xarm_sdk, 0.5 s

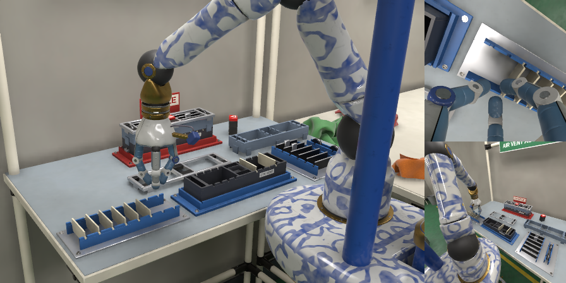R 359 320 92, 0 3 -100, 1 100 3, 14, tips 0 -15 147, 13 8 147, -13 8 147. Base. Camera -478 807 563, 74 -57 -37, -60 -80 2
arm.set_servo_cartesian([358.9, 319.5, 91.9, 178.5, 0.1, 179.6])
arm.set_gripper_position(86)
arm.move_thumb(0.0, -15.2, 146.7)
arm.move_index(13.2, 7.7, 146.9)
arm.move_middle(-13.1, 7.8, 146.7)
base.move(0.0, 0.0, 0.0)

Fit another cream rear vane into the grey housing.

arm.set_servo_cartesian([359.8, 359.9, 51.0, 179.6, 0.3, 179.6])
arm.set_gripper_position(89)
arm.move_thumb(0.0, -15.5, 146.5)
arm.move_index(13.6, 8.5, 147.0)
arm.move_middle(-12.9, 8.1, 146.6)
base.move(0.1, 0.1, 0.0)
